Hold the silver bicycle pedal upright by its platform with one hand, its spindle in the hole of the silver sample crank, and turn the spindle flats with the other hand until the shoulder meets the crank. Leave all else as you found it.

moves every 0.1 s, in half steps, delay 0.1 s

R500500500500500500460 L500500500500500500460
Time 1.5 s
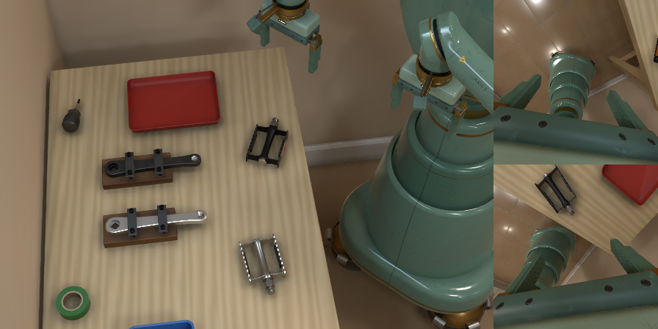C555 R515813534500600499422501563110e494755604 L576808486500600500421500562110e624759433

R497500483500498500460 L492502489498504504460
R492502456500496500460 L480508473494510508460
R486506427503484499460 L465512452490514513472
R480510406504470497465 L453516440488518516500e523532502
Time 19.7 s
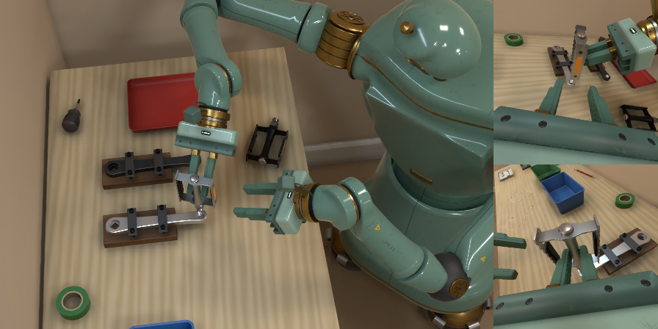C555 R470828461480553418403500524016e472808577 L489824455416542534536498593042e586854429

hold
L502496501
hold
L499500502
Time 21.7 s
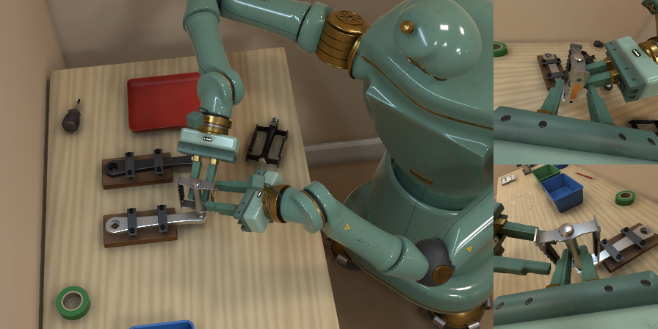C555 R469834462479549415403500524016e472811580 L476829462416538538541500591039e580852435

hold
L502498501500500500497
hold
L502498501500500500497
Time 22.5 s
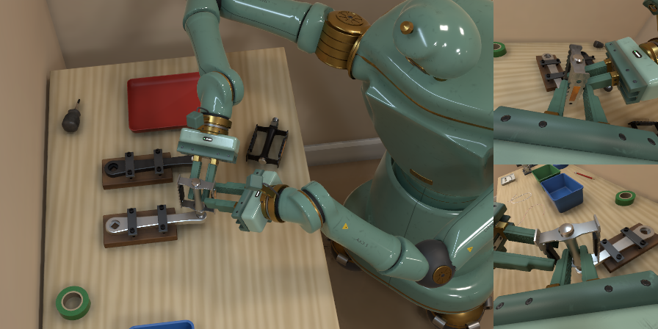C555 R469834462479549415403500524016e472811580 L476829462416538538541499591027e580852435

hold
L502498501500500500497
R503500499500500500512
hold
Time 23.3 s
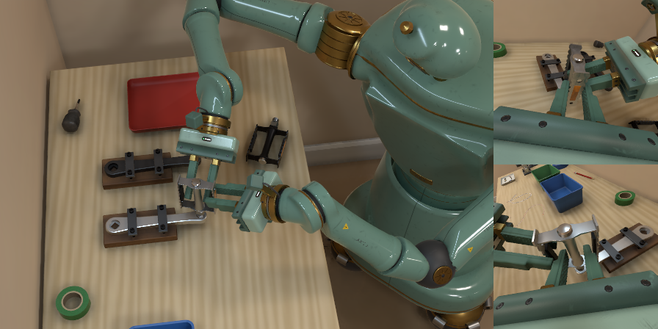C555 R469834462479549415403500524026e472811580 L476829462416538538541500591023e581852435

R514494531503498499500 L500500500
R515502538511500496500 L498500499
R510518536520500494500 L498500499500498500500
R504534520529500494500
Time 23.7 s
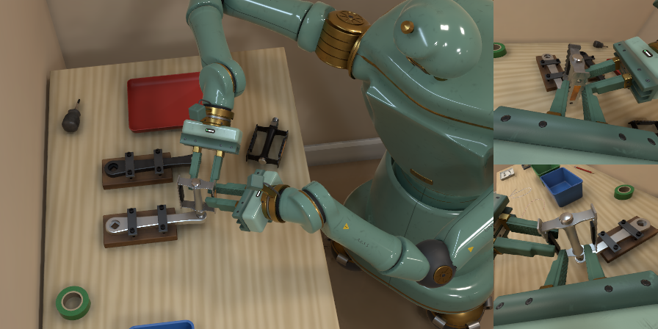C555 R471834468480554418403501524028e474812584 L476829462416537538541500591023e581852435

R501542507532500493500
R499538493525500494500 L500500500
R496532485515500496500e487482467
R495522482508500497500
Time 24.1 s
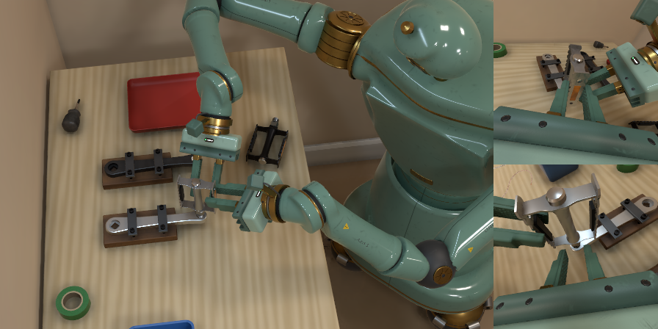C555 R471843468483569429403500523028e472810580 L476829462415537538541500591023e581852435

R496514480
R497508488
R499502493
hold
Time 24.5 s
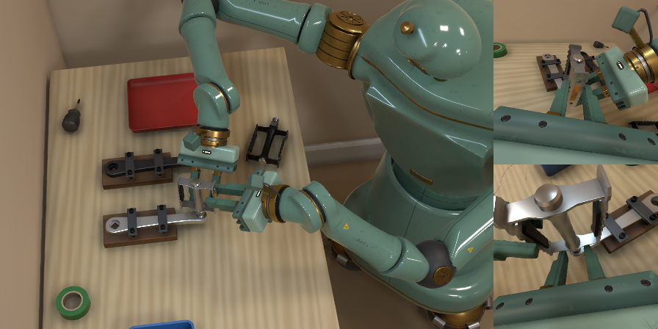C555 R470846465484571431403501523028e471808574 L476829462415537538541500591023e581852435

hold
R499498497499500502484
R497498492499504502500
R497498492500520500500 L498500495500506500500
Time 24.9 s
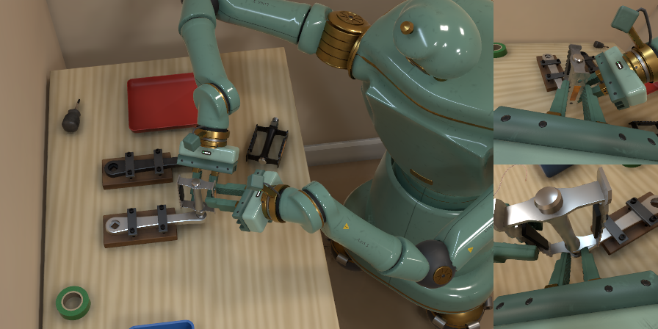C555 R470846465483570431403500524018e470808574 L476829462415537538541500591023e581852435

R497498492500538500500 L498500490500514500500
R497498492499558502500 L494502484500520500500
R496496494498572504490 L488502483501526498500
R496496494496578503500e496442396 L484502483501528498500
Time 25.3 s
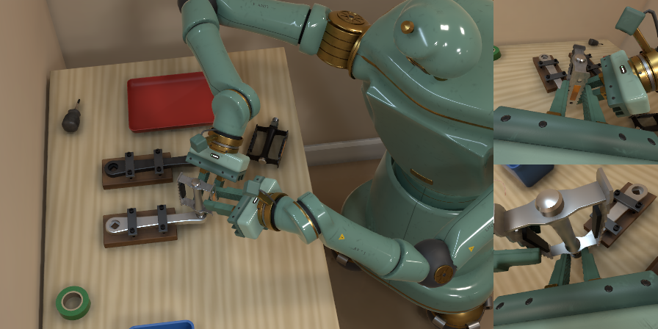C555 R471846464463571441415500553019e469805567 L475829460420537547551500586023e580850434

R497494492496578503500 L479502488500528500500
R495494493496578503500 L477504493500528500500
R495492493496576505500 L477504498500526500500e466430515
R494492495496564505500 L480502499500522500500e472424518
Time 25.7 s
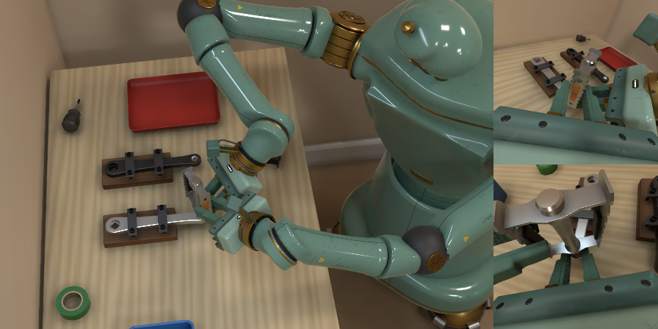C555 R471846464437572472459500591019e471792544 L471830456432537563568500573023e575840436

R494490495496548505500 L485500504500516500497e474432523
R493490497497526505500 L493500505500508500500e483462516
Le495488506
R492490498 L497500505
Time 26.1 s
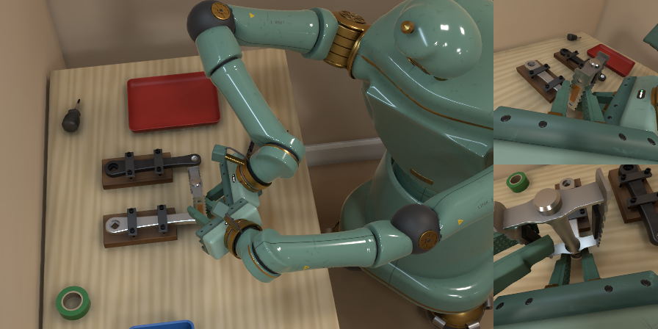C555 R471847463431572490486501599018e477784529 L469830456439536570576500566021e570827440

L497500505498498499500
hold
hold
R493492501500502504510
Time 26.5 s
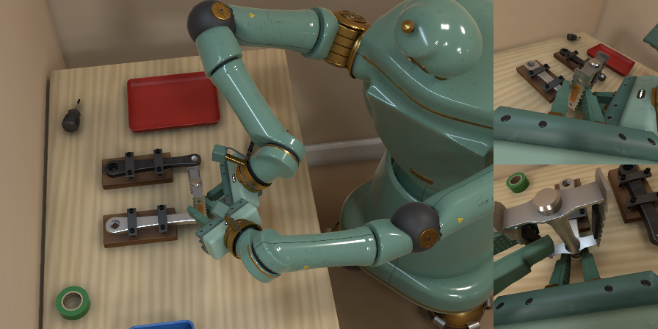C555 R471847463431572490486501599018e477784529 L469830456439536570576500565021e570826440

R495494502500500504509
R496496503501484503500 L501498503498490499500
R499496502502462501500 L510498502498484499500
R498498504502440501500 L518496504500478500500
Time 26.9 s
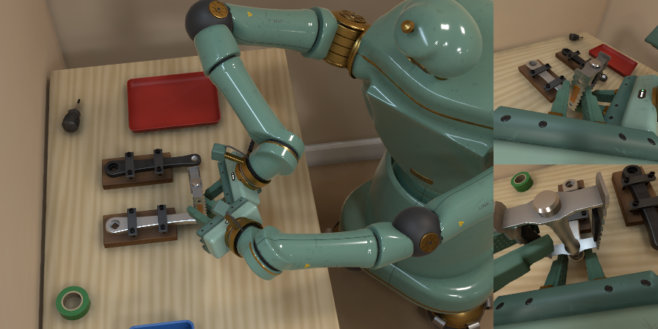C555 R471846464432571481473501596028e475787535 L469830456435538566571500570021e572832437

R498498504502426501500 L523496507501474498500
R498498504503420499500 L526496510500470500500
R500498504503416499500 L524494514502470501508
R501498503500416500500 L521494517502474501500
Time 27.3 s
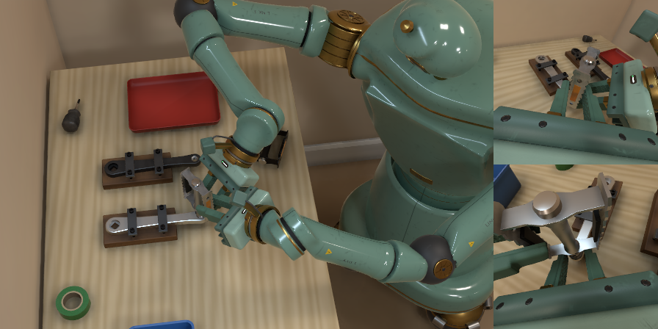C555 R470846464449571452432500573027e469797552 L473830458424538552557501582023e578842432

R501498503500414500500 L515494520502474501500
R501498503500416500500 L509496522502470501500
R499498502499420497500 L507496523502466501500
R499498502499430497500 L501496521502466501500
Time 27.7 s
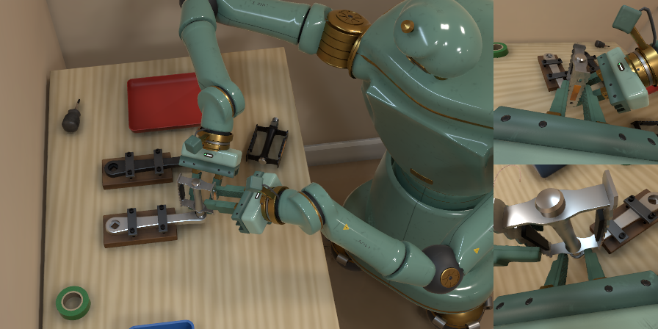C555 R470846464485572432402499522027e470808572 L476830461414538535538500593023e583848430

R499496502498444499500 L499496517502470501500
R500496500498466499500 L499498511500480500500
R500496500498486499500 L499498506
hold
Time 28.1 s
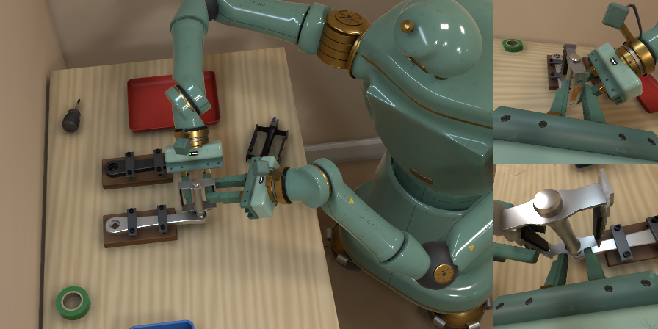C555 R470845464508571430401500488027e470811574 L475830465409537519521500598022e581851433

hold
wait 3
L501496498
hold
hold
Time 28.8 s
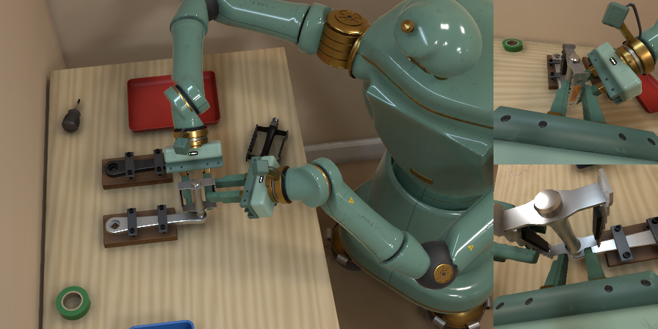C555 R470845464509571430401500488027e470811574 L475830465409538519521500598022e581851434

hold
R502498501500500500481e500492500
hold
R503498499
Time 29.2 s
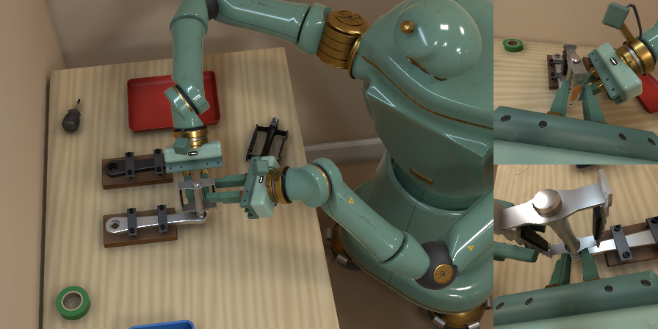C555 R469845464508571430401500488017e470810575 L475830464409538519521500598022e581851433

hold
R502500496499506502500 L501498498502504501500
R502500496499524502500 L503498495502514501500
R502500496499546502500 L502498490500526500500
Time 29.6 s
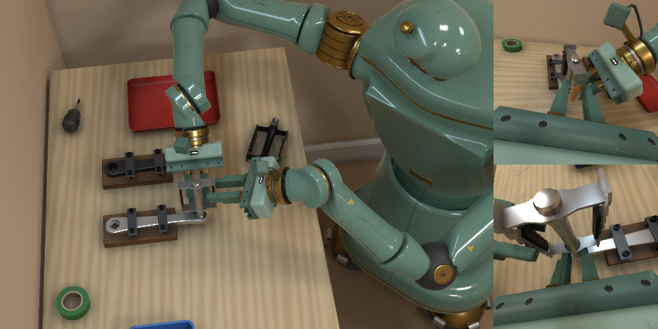C555 R469845464506571429400500492016e470810575 L475830464410537522523500597022e581851433

R502500496499562502500 L501500483501532498500
R502500496499572502500 L499500479501534498500
R502500496499576502500 L496500476500532500500
R500498496497580501500e490452413 L491500478500530500500
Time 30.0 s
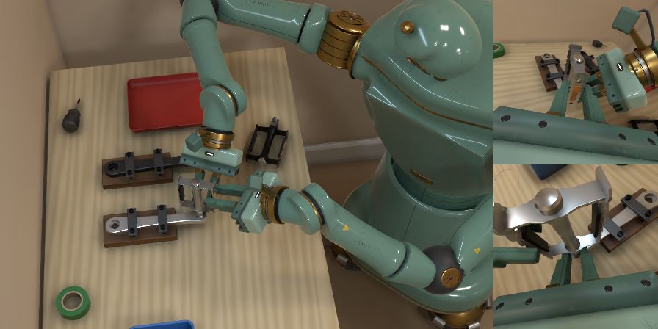C555 R470846464473571435407500538016e470807572 L476829461418538542545500589023e582847429

R498498495496582503500 L484502482500530500500
R496498494496582503500 L480504486501528498500
R495496493496580503500e521434373 L475504492501528498500
R492496494496578503500e535430379 L474504499500528500500
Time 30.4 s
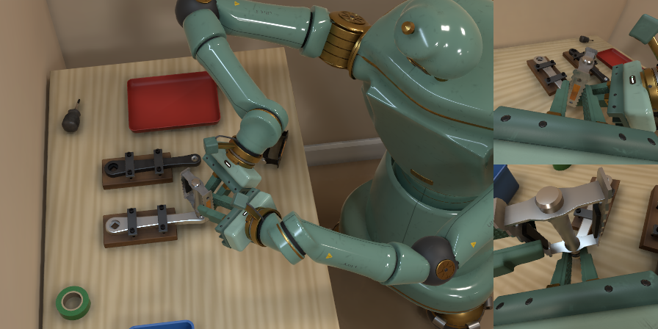C555 R471846464439572467452500588015e471792544 L472829456430537561566500575023e576838432

R491496496496566503500 L476504504500524500500
R490496498496550505500 L483502507500516500500
R489496499497528505500 L492502507498508499508
R489496499 L500502504
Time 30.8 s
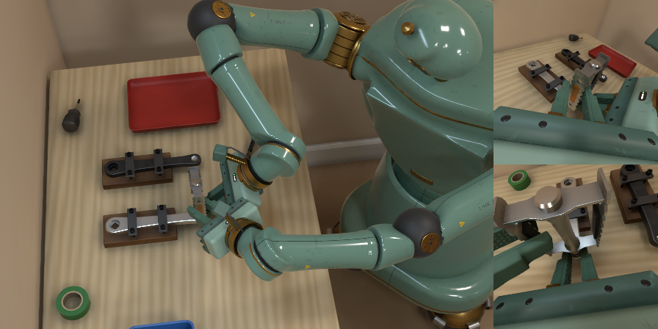C555 R472847463431571490486500599015e477783530 L469830456438536570575500566021e570828438

hold
L499502506501500498508
hold
hold
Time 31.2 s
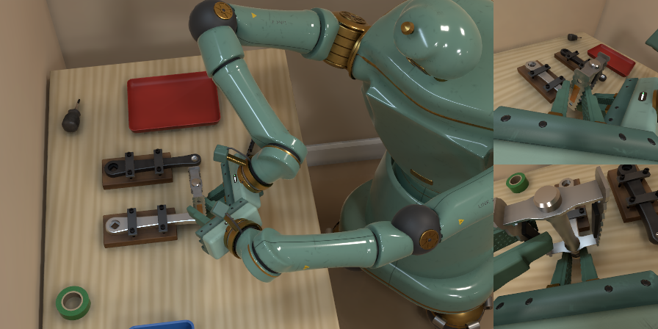C555 R472847463430571490487500599015e478783529 L469830456439536570575500566021e570826439

R488496501501502503512
R491496500
R491498500499498502500 L500500504498498499500
R498500499500482500500 L504500502498492499500
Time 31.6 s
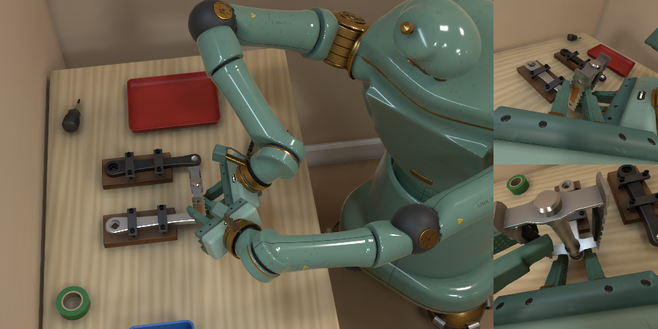C555 R471846463430571490486501599027e478783529 L468830456439537570575500566021e570826439

R497500501502462501500 L510498502498484499500
R499500502503442499500 L520498505500478500500
R498498504503426499500 L525496508502474501500
R498498504501418498500 L525496512503474499500
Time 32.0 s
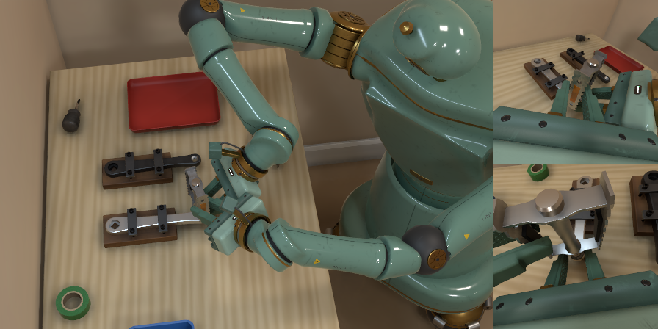C555 R470847463439571464449500586027e471793545 L471830457428537559563501577022e577839432

R500498504500416500500 L524494514501474498508
R500498504500414500500 L520494518501472498500
R501498503501414498500 L516494521502472501500
R499498502501418498500 L511496523502470501500
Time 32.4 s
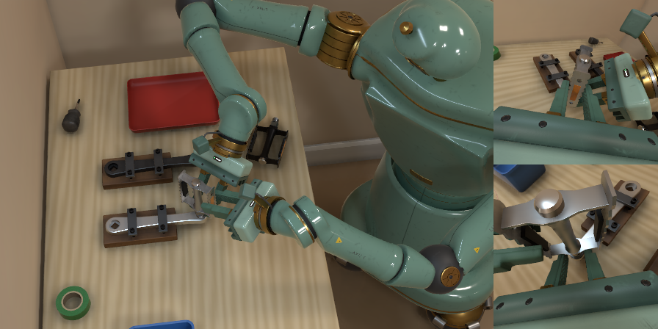C555 R470846464466571439413500549027e469804564 L475830459419538544548500588023e582844428

R499498502500422500500 L505498522502466501500
R499498502498432499500e506510525 L501498521502466501500
R497496501498444499500 L499498517502470501500
R499496502498466499500 L497498510500482500500
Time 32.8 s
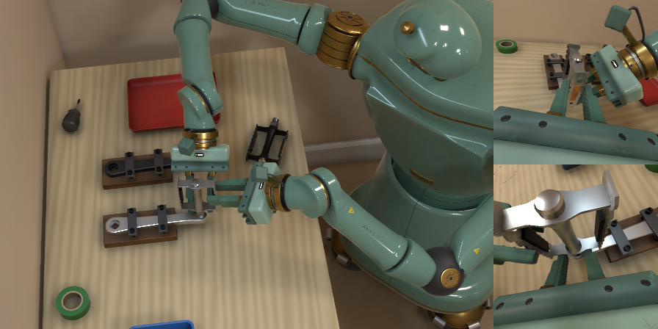C555 R470846464501571430400500499027e470809574 L476830463410537524526500597023e583848429

R502498501498484499500
L500498500
L500498500
R502498501500500500484
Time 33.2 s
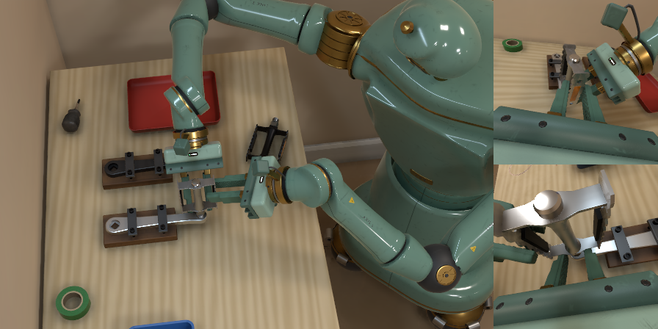C555 R470846464509570429401500487027e470810574 L476830464409538520521500598022e582849431

R500498500
R501498498500502500500
R501500498502516501500 L502498496500508500500
R501500498501536503500 L502500492500520500500
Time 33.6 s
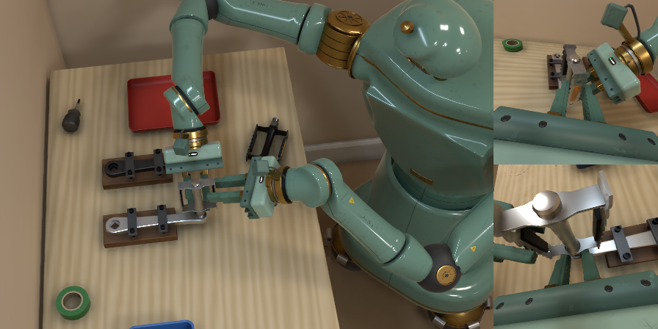C555 R469846464508570429401500489019e470810574 L475830464410538520522500598022e582849431

R501500498499556502500 L502500487500530500500
R501500498499568502500 L501500480503534499500
R501500498499576502500 L496500476503534499500
R500498496499578502500e489456430 L492500476500530500500
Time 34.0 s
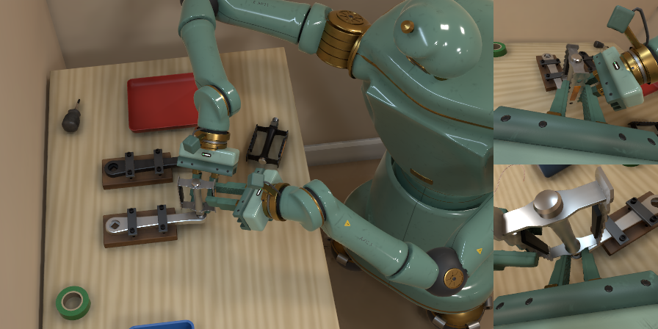C555 R470846464473571435408500538019e470806570 L476829461418537543546499589023e583845427

R498498495496580503500 L485502480500528500500
R498498495496582503500 L482502482500528500500
R496496494496582503500 L477504487501528498500
R496496494496582503500e531428371 L477504493501530498500
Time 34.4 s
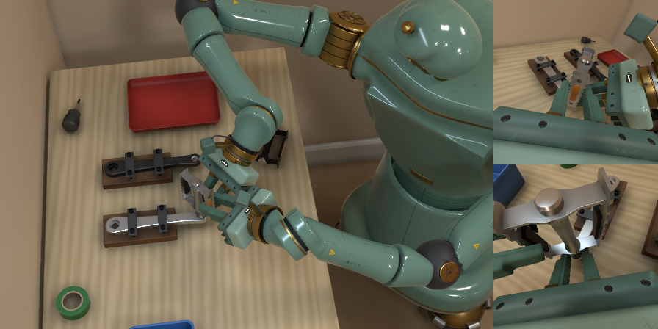C555 R471847464444572458439500580019e469798554 L473829457427537557561500579023e580841429

R494496495496572505500 L477504498500526500500
R494496495497558505500 L480504504498520499500
R493496497498536504500 L488502507498512499500
L495500506498506499508
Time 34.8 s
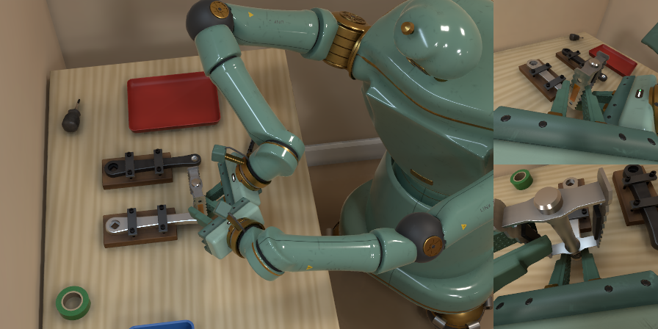C555 R471847463431571489484500599019e477784531 L469830456438537569574500567021e571829436

hold
R494496499 L497500505
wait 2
R496496500501502503510
R498496499501498503509 L499500506500496500500
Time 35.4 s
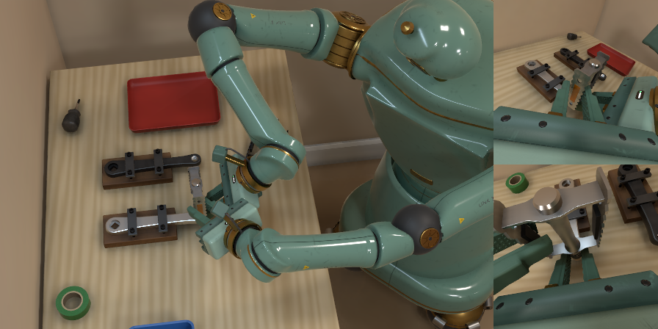C555 R471847463430571490487501599018e478783529 L469830456439537570576500565021e570825438

R500496500499482502500 L503498504500490500500
R501498503502462501500 L509498504498484499500
R500498504503442499500 L517496506498478499508
R500498504503426499500 L525496508500474500500
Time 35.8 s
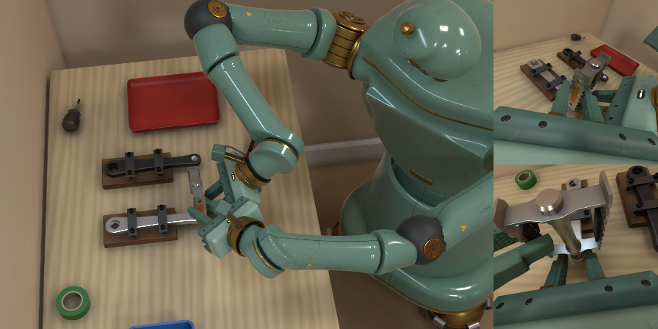C555 R471847463432570481473501596027e475786534 L469830456435538566571500570021e573831435

R500498504501418498500 L526494510502474501500
R500498504501416498500 L524494514503474499508e539528465
R498500504503414499500 L520494518503472499500
R500500504502414501500 L516494521502472501500
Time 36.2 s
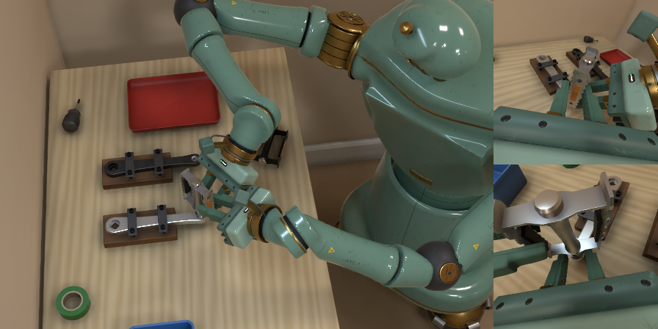C555 R470846464457571445421500562027e469804564 L474830458422538549553500585023e583842425

R498498504500416500500 L511496523502470501500
R498498504499420497500 L507498523502466501500
R499496502499430497500 L501498521502466501500
R498496499498446499500e501502507 L499498517502472501500
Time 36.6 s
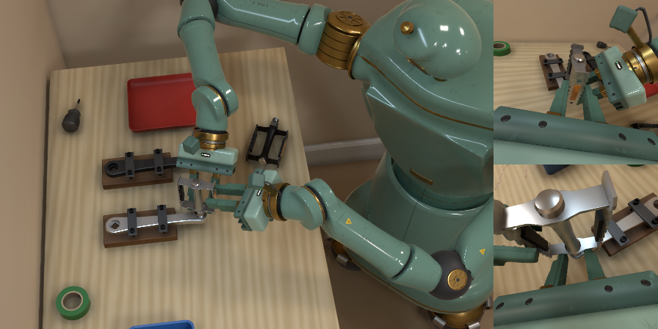C555 R470846464490572431401500514027e470809574 L476830462413538532534500594023e584844425

R498498499498466499500 L498498510500480500500
hold
hold
R502498501 L500498500
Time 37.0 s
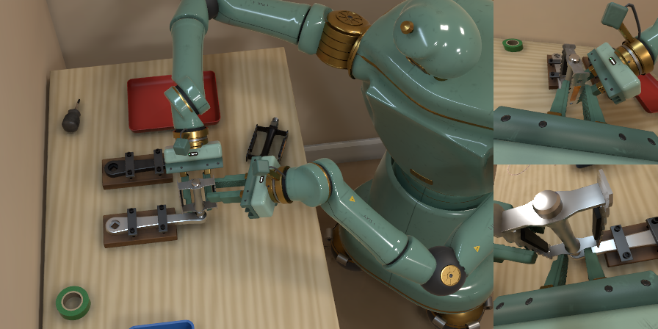C555 R469846464508571430401500488027e470810574 L476830465409538519521500598022e583845427

R502498501500500500481
hold
R503498499
hold
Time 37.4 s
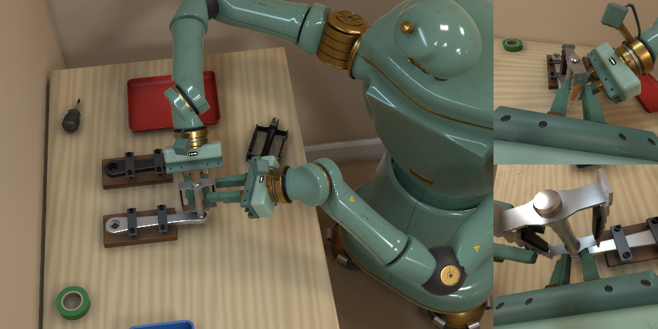C555 R469846464508571430401500488018e470810574 L476830465409538519521500598022e583845427

hold
R501498498500516500500 L500498496502510501500
R503500499499534502500 L502500490500520500500
R503500499499554502500 L501500485500528500500
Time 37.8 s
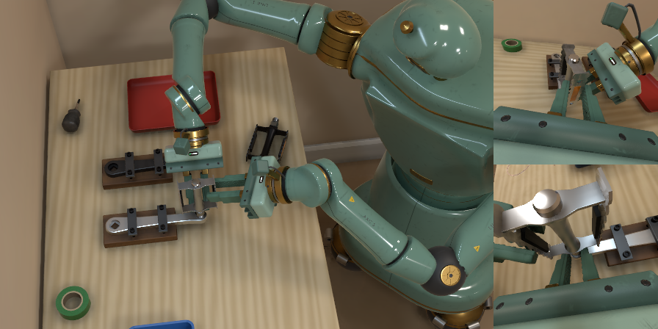C555 R470846464506571430400500492017e470810575 L475830464410538522524500597022e583845427

R504500497499566502500 L501500480501534498500
R502500496499574502500 L498500477501534498500
R502498496497578501500e490458429 L492500476500532500500
R501498494497582501500 L485500480500530500500
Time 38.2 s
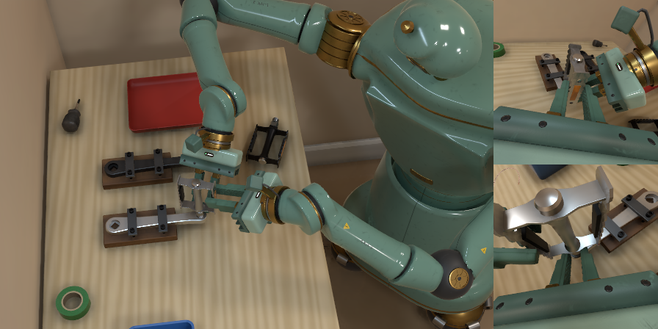C555 R470846464473571435407500538017e470807570 L476829461418538542545500589023e584841424

R501498494497582501500 L481502484502528501500
R499498493496580503500 L478504490502528501500
R499498493498580504500e532426369 L475504492501528498500
R496498494496570503500 L477504498499526497500
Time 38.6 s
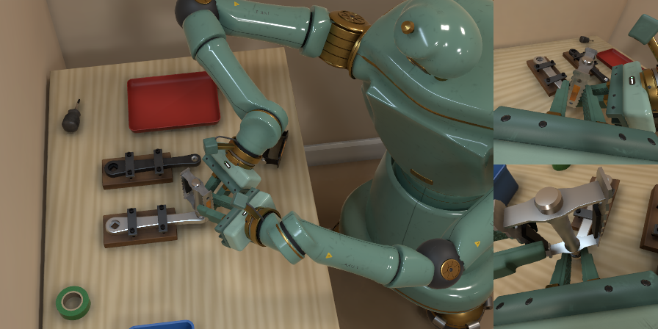C555 R471847464441571462446500584017e470794547 L472829457428537559564500577023e579837428

R495498496496558503500 L481502502500520500500
R495496496496536503500 L489502508500512500500
R495496497499516502500 L495500506500506500508
hold
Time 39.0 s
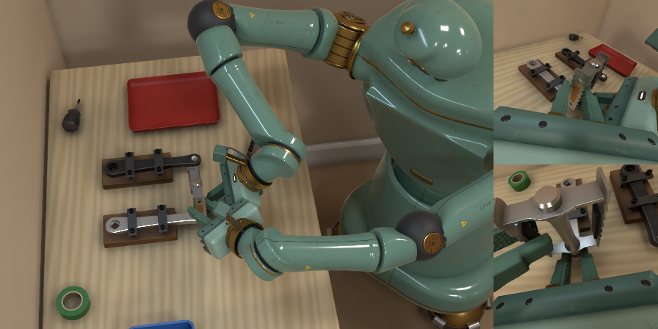C555 R471847463430571490486500599016e478783529 L469830456438537569575500567021e571826437

hold
L499500506
hold
hold
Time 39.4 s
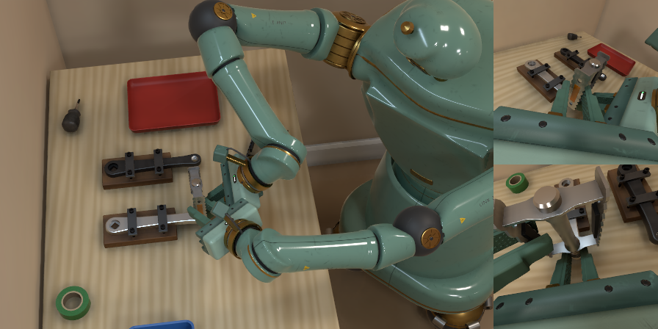C555 R471847463430571490487501599016e478783529 L469830456439537570575500566021e570825437

R494496499501502503511
R496498500
hold
hold
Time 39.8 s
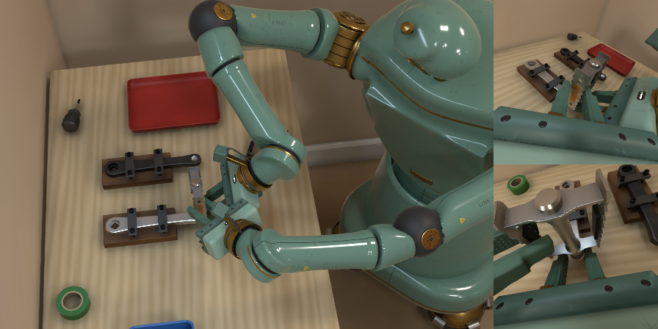C555 R471847463429570490487501599027e478783528 L469830456439537570575500566021e570825437

R499498502503496499500 L500498504498498499500
R499498502503480499500 L503498504498490499500
R501500503503460499500 L510496502498484499500
R501500503503440499500 L520496505500478500508
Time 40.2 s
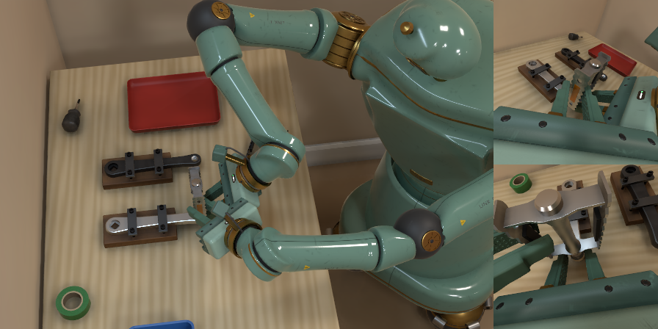C555 R471847463430570486481501598027e477784531 L469830456437537568573500568021e572828436

R500500504501426498500 L525496508502474501500
R500498504501418498500 L527494513502472501500
R500498504503416499500 L525494517503474499508e538518463
R499498502503414499500 L522494519503474499500
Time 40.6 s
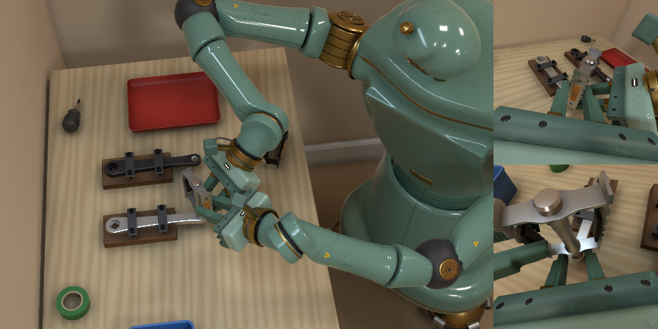C555 R470847464449571451431500572027e469801559 L473830458424538552557501582023e583839424

R499498502501414498500 L516494521502472501500
R499500502501418498500 L509496522500468500500
R499498502499420497500 L504498524500464500508
R500496500499422497500 L500498524502462501500
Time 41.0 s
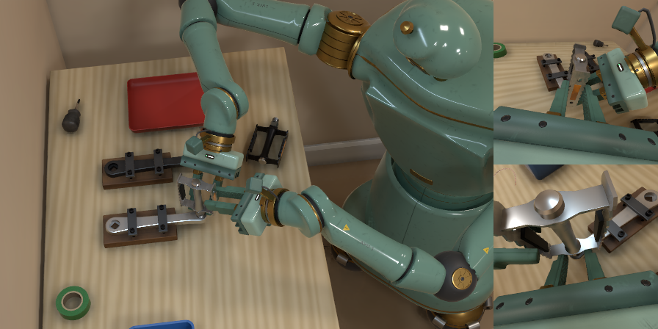C555 R470846464486572432402499520027e470809574 L476830462414538534537500593023e585839422

R498496499499422497500 L494498522502458501500
R501496498499430497500 L492498516500458500508
R501496498498442499500 L494498513500466500500
R503496499498464499500 L497498507500480500508
